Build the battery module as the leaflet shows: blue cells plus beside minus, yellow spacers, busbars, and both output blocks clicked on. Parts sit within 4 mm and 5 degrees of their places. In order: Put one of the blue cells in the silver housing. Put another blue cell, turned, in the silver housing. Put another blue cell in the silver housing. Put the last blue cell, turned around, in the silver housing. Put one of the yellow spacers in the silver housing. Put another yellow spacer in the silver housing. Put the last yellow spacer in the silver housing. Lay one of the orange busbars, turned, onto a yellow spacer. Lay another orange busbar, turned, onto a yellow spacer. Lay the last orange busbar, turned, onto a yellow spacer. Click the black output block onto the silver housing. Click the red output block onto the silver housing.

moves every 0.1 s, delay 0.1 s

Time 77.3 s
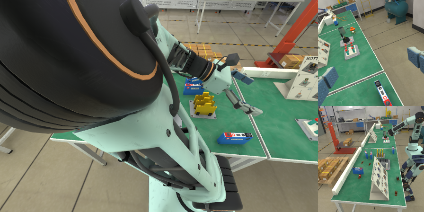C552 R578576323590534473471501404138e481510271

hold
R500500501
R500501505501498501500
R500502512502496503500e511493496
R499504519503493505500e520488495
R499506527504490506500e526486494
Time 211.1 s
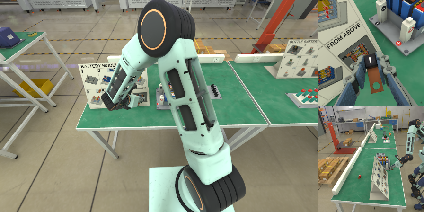C552 R467642381522571567595500469023e502522318

R512491514500481499500
R512491514500481500500
R511490514500481500500
R511490514500482500500
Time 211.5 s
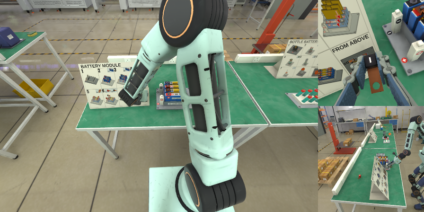C552 R471639386505571570600500494023e510517315

R511491514500482500500
R511491514500481500500
R511491514501481500500
R511492513500481500500
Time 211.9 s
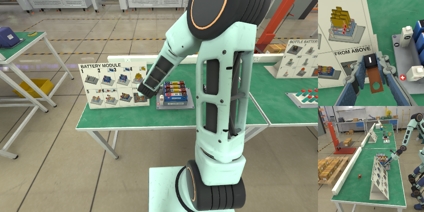C552 R477635393483571568597499525023e525512311

R511491514500481500500
R511491514500481500500
R511491514500482500500
R511492514500482501500
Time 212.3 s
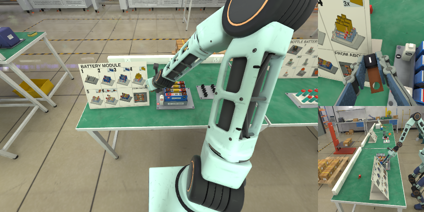C552 R481631398465572560586499551023e541514312

R511491514500481501500
R512491514501481501500
R511491513501481500500
R511491514500481500500
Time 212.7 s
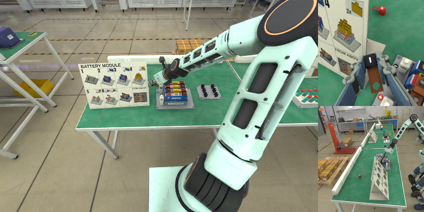C552 R486627404449571548568499573023e563523314

R511492513500482501500
R512492513500481501500
R511492513500481500500
R510492513500481500500
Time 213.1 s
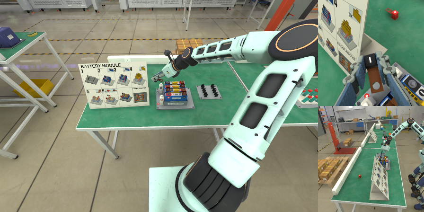C552 R492623410437571531544500590023e575536319

R510492512500482500500
R511492512500482500500
R510492512500482500500
R510494512500483500500
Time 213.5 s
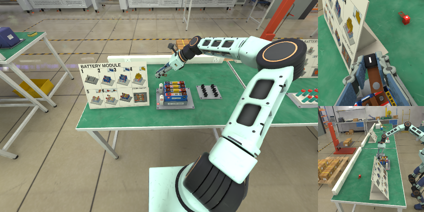C552 R497619416431571512517500598023e575548327

R509501510500485500500
R506509507500488500500
R504519505500493500500e494524514
R503527503500497500500e499522509
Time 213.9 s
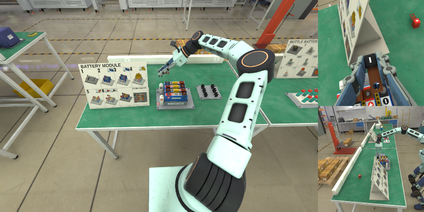C552 R500623419430571499499500600023e571559336

R501529501500499500500e502518505
R500527500
R500520500
R500512500
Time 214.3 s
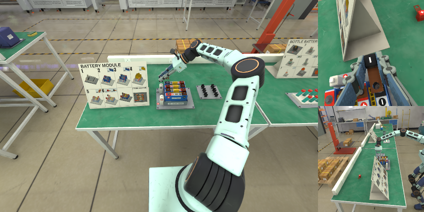C552 R500633419429571499498500600023e571564337

R500506500
hold
hold
hold
R501501500
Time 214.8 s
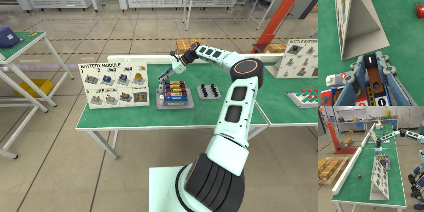C552 R500635419430571499498500600023e571566338

R502503500
R502504499
R501505499500499500500
R500505500
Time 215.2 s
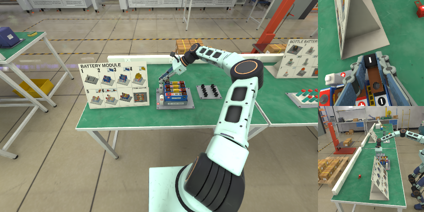C552 R501637419430571499498500600023e572566337

R500505500
R501505500
R500506500
R500506500
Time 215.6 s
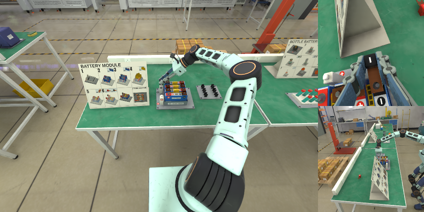C552 R501639419430571498497500600023e572568338

R500506500
R500505500
R500505499
R500507499
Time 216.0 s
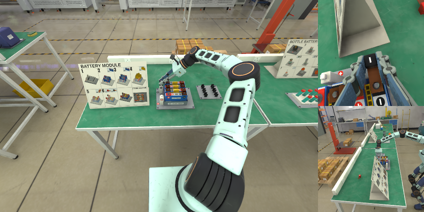C552 R501641419429570498498500600023e571569339

R500510499
R500512500
R500514500
R500516500500500499500
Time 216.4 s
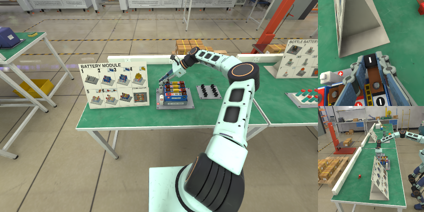C551 R501641420429570498498500600023e571570339

R500518499
R500502502500500500500
R500502500500500499500
R500502500500500499500
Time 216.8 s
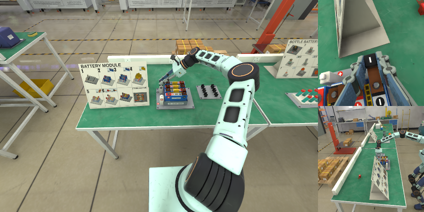C552 R501641419428570498498500600023e572569338

hold
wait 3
R500500499500500499500
R500498499
hold
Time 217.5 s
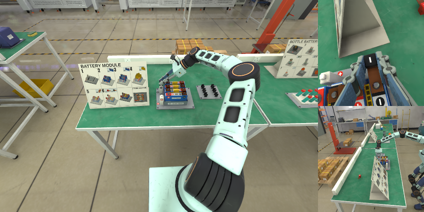C552 R501641419429570498498500600023e572569338

R500497499
hold
hold
R500499499500500500500
hold
hold
hold
R500500500
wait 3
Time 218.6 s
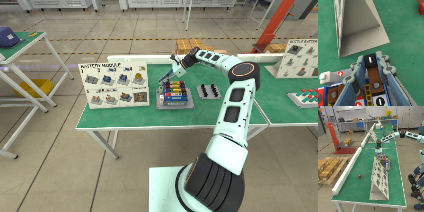C552 R501641419429570498498500600023e572569338

R500499500500500500510
R500498499500500499500
R500497499
hold
hold
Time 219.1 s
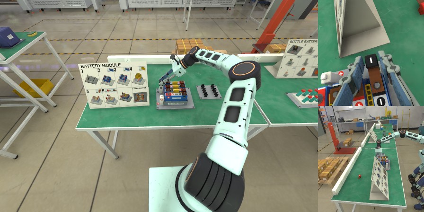C552 R501640419429571498498500600033e572568338

R500499500
R500498500
R500494500
R500490500
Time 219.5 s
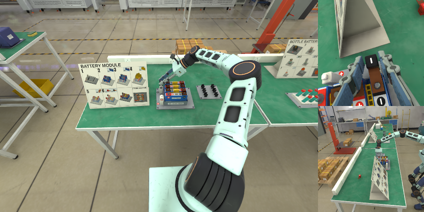C552 R501640419429571498498500600033e572568338

R500482500
R500474500
R500468500
R499464500
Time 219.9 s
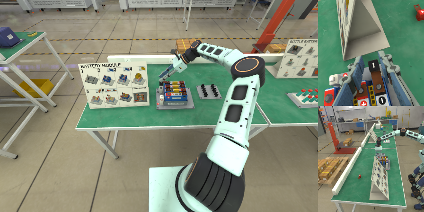C552 R501629419429571499498500600033e571561337

R499462500e497485496
R499463500
R500464500
R499463500
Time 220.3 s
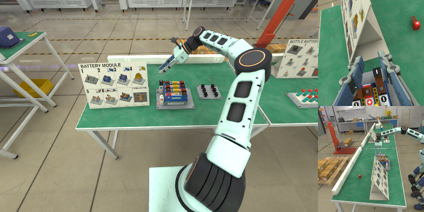C552 R501612419429571499498500600033e569554335

R500464500
R500465499
R499469499
R499474500
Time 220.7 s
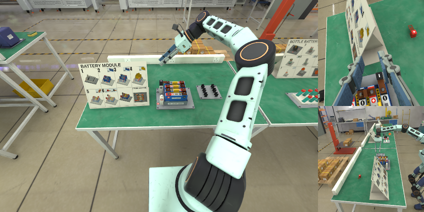C552 R501599419429571499498500600033e566549334

R500483500e498498500
R500489500
R500495501
hold
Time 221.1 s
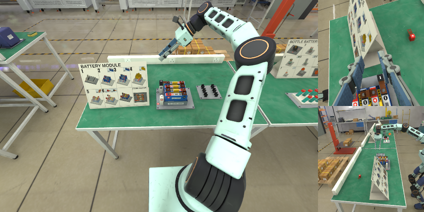C552 R501592419430571498498500600033e564547334

hold
hold
hold
B504504500
B510509500
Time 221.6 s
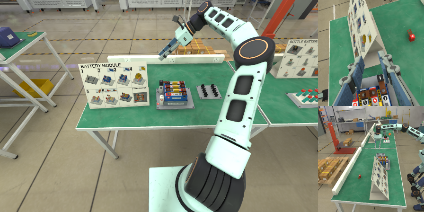C551 R500592419429571498498500600033e564547334

B516515500
B521521500
R500500500 B526526500
B530530501
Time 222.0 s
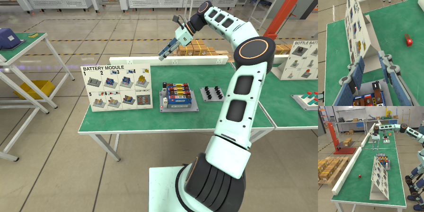C552 R500592419429571498498500600033e566547333

B534533501
B536535500
B536535500
B535535501
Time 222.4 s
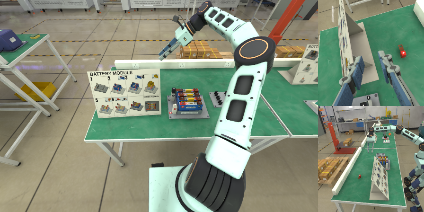C552 R501592419429571498498500600033e564547334

B533533501
B531530500
B528527500
B523522500
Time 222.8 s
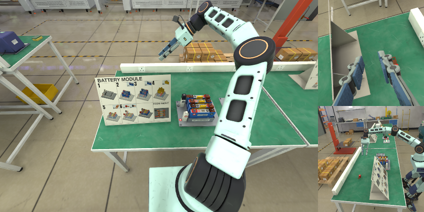C552 R501592419429571498498500600033e566547332

B518517500
B512512500
B506506500
hold
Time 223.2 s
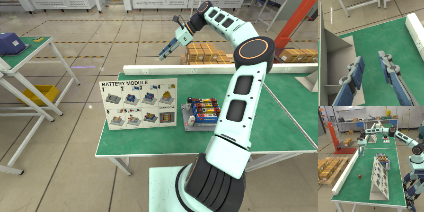C552 R501592419430571498498500600033e565547334

hold
hold
hold
hold
hold
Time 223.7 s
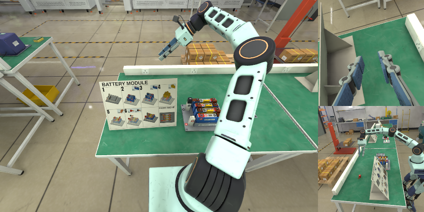C552 R501592419429571498498500600033e564547334

R500505501500500500517
R500512502
R499523505500501499500
R499532507500501498500
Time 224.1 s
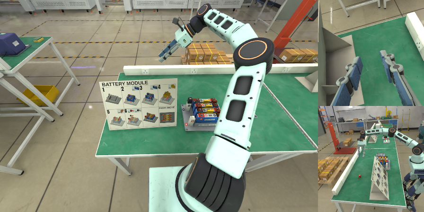C552 R500597420430571499498500600051e565549335

R499540509500501498500
R499545510500501498500
R499548510500501498500e500523509
R499547510500502498500e501524508
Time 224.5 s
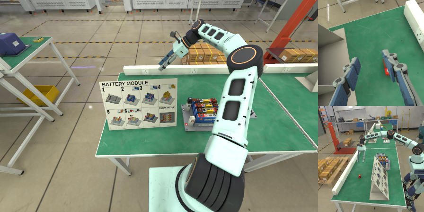C552 R500616424432573499499501600050e564558339

R500547510501502498500
R500548510501501497500
R499547510500501497500
R498545509500502498500
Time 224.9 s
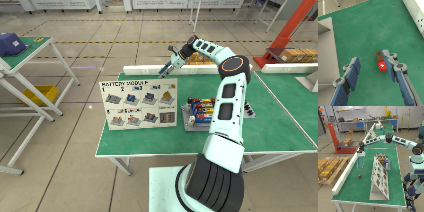C552 R499637428434575500501501600050e561568343

R500541507
R500534506501501499500
R500524504
R500514502
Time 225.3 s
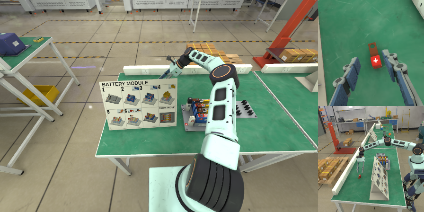C552 R499651431435576501502500600050e559576345

R500506500500500499500
R500502500
hold
hold
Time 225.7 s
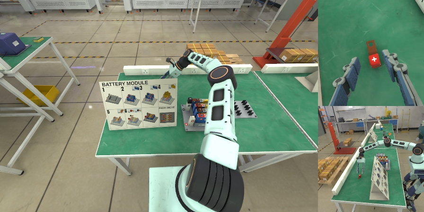C552 R499654431436576501502500600050e558578346

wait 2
R499502500
R498505501
R497510501
R496514502
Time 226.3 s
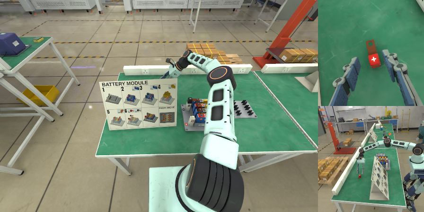C552 R499656431436577501502500600050e557579347

R495515502
R494515502
R496511502
R498508501
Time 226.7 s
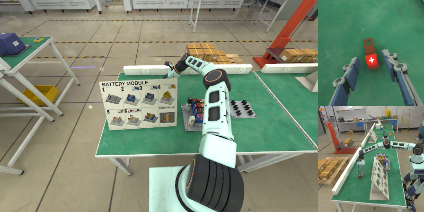C552 R496662432435576501502500600050e555584348

hold
hold
R499500500500500499463
hold
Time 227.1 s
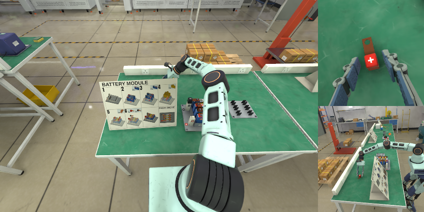C552 R496663432436577501502500600050e554584348

hold
hold
hold
hold
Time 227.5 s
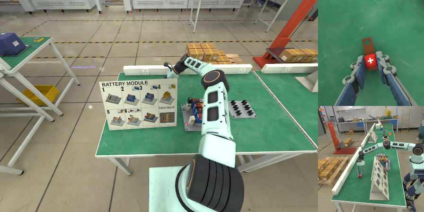C552 R496663432436577501502500600023e554584348

hold
hold
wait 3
Re499497499
Re494492501
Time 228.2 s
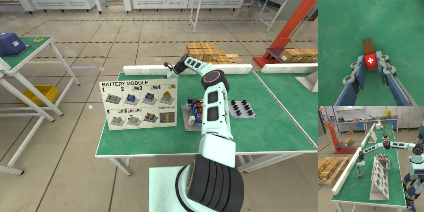C552 R496663432436577501502500600023e554583348

Re492490501
Re490490502
R500499500e490491502
R500495500501500500500e495489501
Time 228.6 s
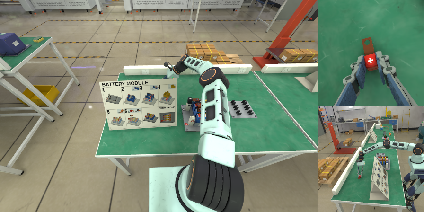C552 R496663432436577501502500600023e550579349

R500490500e500489499
R500481500e501486498
R500471500
R500462499
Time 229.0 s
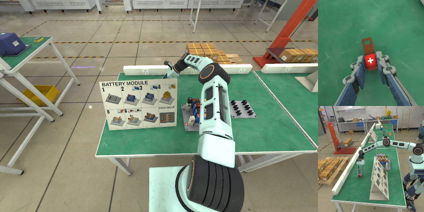C552 R496657432436577502503499600023e550573348

R500455499
R500452500
R500452500
R500454499
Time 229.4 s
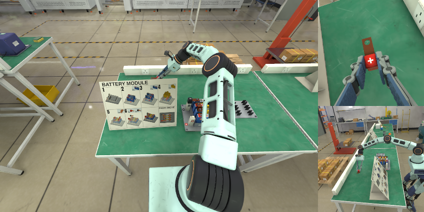C552 R496637432436577502503499600023e550561345

R500453499499500501500
R501458497499502502500
R502465495500505502500
R505474491500510503500
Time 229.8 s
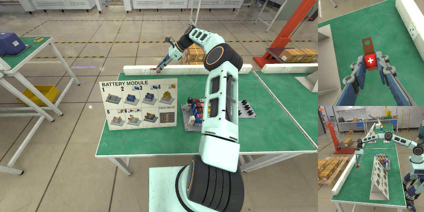C552 R497619431435576503505500600023e550551341

R508481488501514504500e526461470
R509487484501517505500e528461465
R510490483501518505500
R510492482501518504500
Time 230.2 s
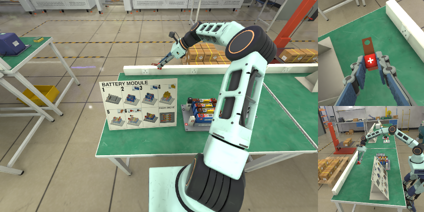C552 R499611426434572519527500596023e561534327

R510492482501518504500
R510492483501518505500
R511493483502518504500
R511493482502518504500
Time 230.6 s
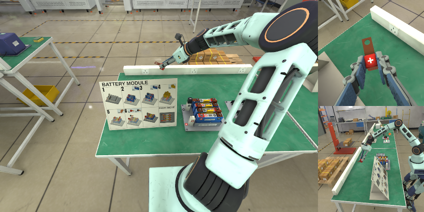C552 R503608419436568537550500586023e564524315

R510492482502518504500
R510492483503517503500
R510493483503518503500
R510493482503518503500
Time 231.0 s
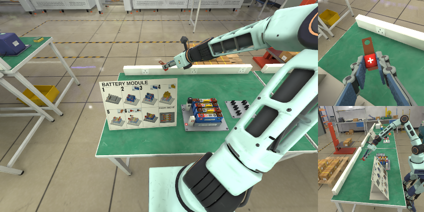C552 R508604410448562559575500567023e568515296

R511493482503518503500
R511493482504518503500
R510493483504518502500e525510482
R510492483504518502500e515506486
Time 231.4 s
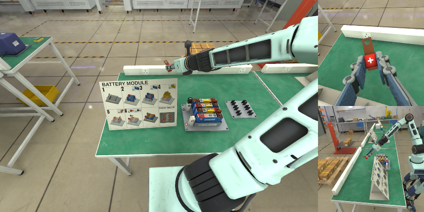C552 R513601402465556575590500543023e579517285

R510492483505518502500e507502489
R511491483505519501500e501499493
R511491483504519501500e492494497
R510493483503519501500e481486498
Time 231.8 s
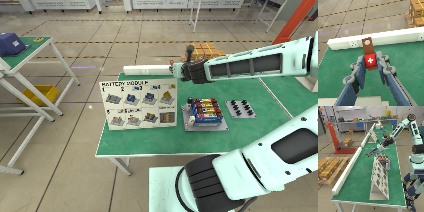C552 R517597395486551585599500516023e579516281

R509493482501519500500e472482497
R509492482499519500500e467480494
R510492482497519500500
R510492482496519500500
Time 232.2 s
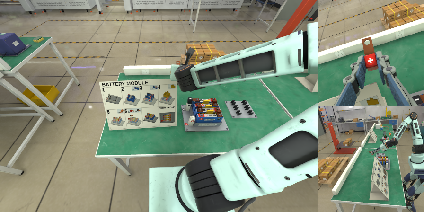C552 R522594387510550586599500488023e567508278

R510493482495519501500
R509493482495519502500
R509492483495519502500
R509492482496519502500
